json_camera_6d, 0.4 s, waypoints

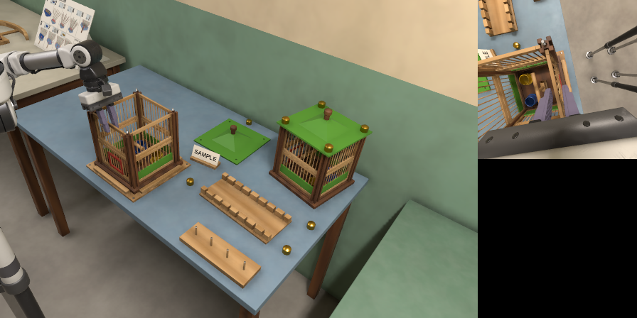R -393 -101 1154, 13 86 48, -64 45 -63, 20. Base. Camera 889, 7 -78 -63
{"arm": {"position": [-0.393, -0.101, 1.154], "rotation": [0.759, 0.224, -0.611, -0.637, 0.449, -0.626], "gripper": 0.020}, "base": [0.000, 0.000, 0.000]}

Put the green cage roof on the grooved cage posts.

{"arm": {"position": [-0.390, -0.139, 1.122], "rotation": [0.760, 0.226, -0.610, -0.637, 0.449, -0.627], "gripper": 0.020}, "base": [0.000, 0.000, 0.000]}
